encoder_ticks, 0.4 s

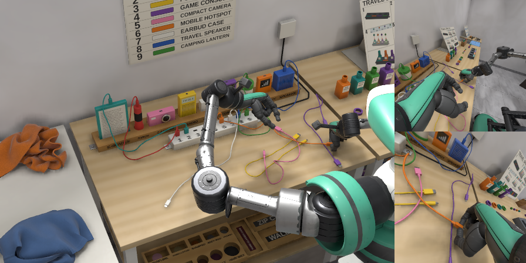R joints 77 47 -84 116 34 -92 99, 507 -153 4, 0 0 -100, 88 -48 0, 0, tips 18 36 105, 19 54 107, 6 44 71, -10 40 62, -21 40 56. L joints 91 51 -72 84 136 -78 -8, 490 113 228, -60 -42 -68, -57 82 -1, 12, tips 15 -28 124, 15 -66 125, 7 -43 75, -10 -41 66, -21 -39 59. Torso joints 199. Base. Camera -556 843 1324, 67 -30 -67, -41 -91 1
2922,2577,1088,3370,2433,998,3169,0,18,36,105,19,54,107,6,44,71,-10,40,62,-21,40,56,3088,2632,1234,3008,3598,1165,1959,12,15,-28,124,15,-66,125,7,-43,75,-10,-41,66,-21,-39,59,199,0,0,2048

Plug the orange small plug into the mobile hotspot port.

2954,2592,1135,3404,2489,975,3139,1,19,44,102,20,45,102,6,44,66,-10,41,58,-21,40,53,3108,2717,1204,3156,3556,1335,2103,12,15,-27,125,15,-66,125,6,-43,74,-10,-41,65,-21,-40,59,199,0,0,2048
